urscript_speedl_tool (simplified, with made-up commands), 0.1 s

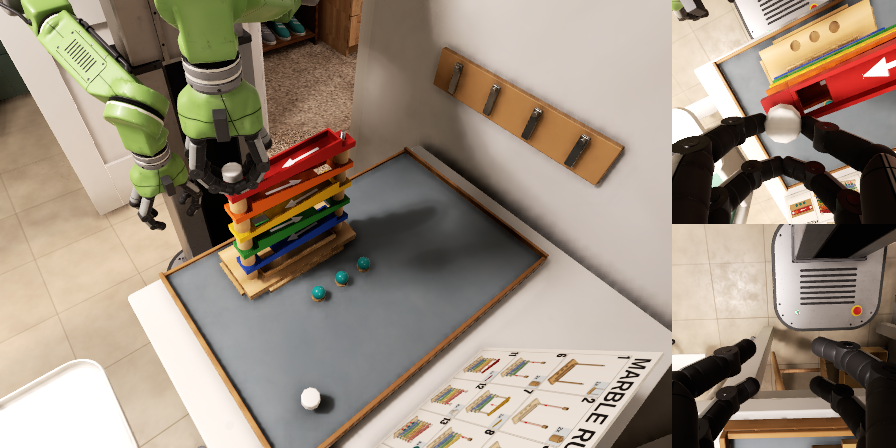R -292 636 556, -5 100 7, 79 0 62, 44, tips 18 -30 146, 18 30 147, -18 30 146, -18 -30 147. L -116 400 412, 0 100 1, 98 0 22, 21, tips 18 18 146, 18 -20 146, -18 -5 141, -18 4 141. Base. Camera 1446, 4 76 65, 100 -6 0

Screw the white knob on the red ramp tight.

right: speedl(in_tool([0.000, 0.000, 0.000, 0.00, 0.00, 0.00]), a=5)
right: rq_move(167)
right: set_thumb([0.000, 0.000, 0.000])
right: set_index([0.000, 0.000, 0.000])
right: set_middle([0.000, 0.000, 0.000])
right: set_ring([0.000, 0.000, 0.000])
left: speedl(in_tool([0.003, -0.041, -0.004, 0.03, -0.01, 2.17]), a=5)
left: rq_move(241)
left: set_thumb([0.000, 0.000, 0.000])
left: set_index([0.000, 0.000, 0.000])
left: set_middle([0.000, 0.000, 0.000])
left: set_ring([0.000, 0.000, 0.000])
set_base([0.000, 0.000, 0.00])
